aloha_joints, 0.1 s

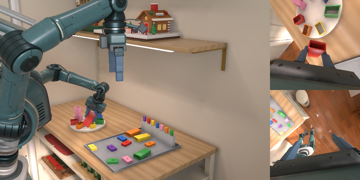R joints -16 144 43 78 -39 110 -153, 389 -284 540, 0 0 -100, 0 -100 0, 110. L joints 86 72 -102 101 -98 101 91, 354 443 110, -34 27 -90, 79 -43 -43, 45. Torso joints 470. Base. Camera 245 -1128 737, 23 93 -28, 97 -24 -1
[1.507, 1.250, -1.773, 1.771, -1.702, 1.765, 1.591, 0.41, -0.281, 2.522, 0.758, 1.362, -0.686, 1.919, -2.670, 1.00, 0.470, 0.000, 0.000, 0.000]

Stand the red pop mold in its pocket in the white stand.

[1.527, 1.428, -1.792, 1.971, -1.991, 1.824, 1.822, 0.38, -0.281, 2.522, 0.759, 1.362, -0.687, 1.919, -2.670, 1.00, 0.470, 0.000, 0.000, 0.000]
